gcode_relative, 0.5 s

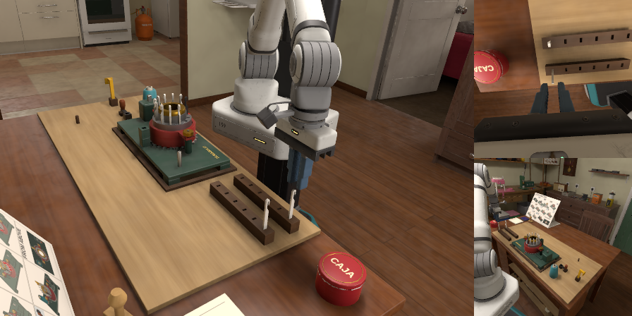R 471 426 129, 0 0 -100, -26 -97 0, 16. Camera 1035 734 527, -67 -55 -49, -65 75 5

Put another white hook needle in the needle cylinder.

G91 G1 X0.9 Y0.4 Z-12.1 A0.1 B0.0 C0.0 S16.1
